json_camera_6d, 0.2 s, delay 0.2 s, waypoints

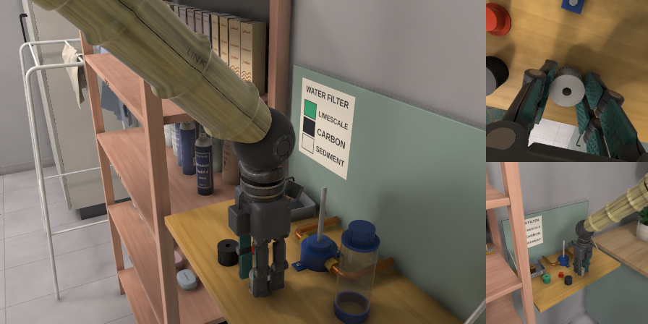R 29 177 689, 0 91 42, 45 38 -81, 36. Camera 482, 0 -91 -42
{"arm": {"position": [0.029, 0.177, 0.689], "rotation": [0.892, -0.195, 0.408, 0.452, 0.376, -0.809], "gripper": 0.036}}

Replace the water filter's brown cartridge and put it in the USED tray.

{"arm": {"position": [0.029, 0.174, 0.688], "rotation": [0.894, -0.193, 0.405, 0.449, 0.370, -0.813], "gripper": 0.000}}
